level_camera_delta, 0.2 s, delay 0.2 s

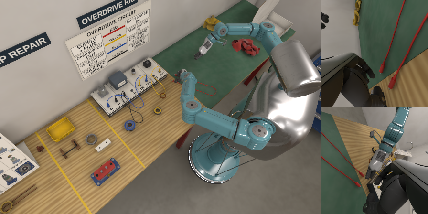R 322 976 930, -33 92 19, -56 -3 -83, 13, tips 17 27 106, 17 67 108, 7 44 74. L 193 1091 828, -53 82 22, -38 0 -93, 13, tips 17 -27 106, 17 -66 108, 7 -44 74. Base. Camera 1141, 7 88 48, 100 -8 0

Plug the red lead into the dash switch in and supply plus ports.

R500500500500500500500t500500500i500501500m500500500 L498503500500500500499t500500500i500500500m500500500
